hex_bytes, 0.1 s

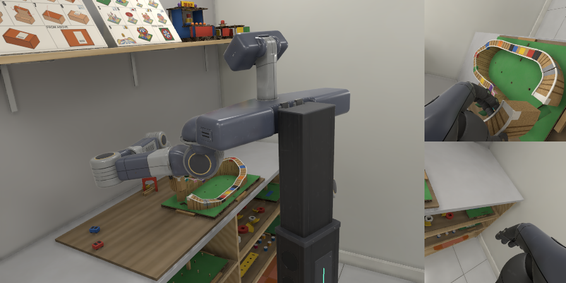R 413 553 1529, 0 100 0, -3 0 100, 96, tips 15 -12 123, 21 106 124, 4 106 125, -13 107 122, -28 104 102. L -202 544 1374, -25 93 28, -74 1 -67, 31, tips 15 -24 124, 24 -70 125, 7 -70 125, -10 -42 56, -22 -42 51. Base. Camera 725, -2 28 96, 100 8 0

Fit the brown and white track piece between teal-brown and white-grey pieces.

80080080080080080000080080080080080080080080080080080080080080080086F7C98CE8327C7860D44800800800800800800800800800800800800800800800800800800
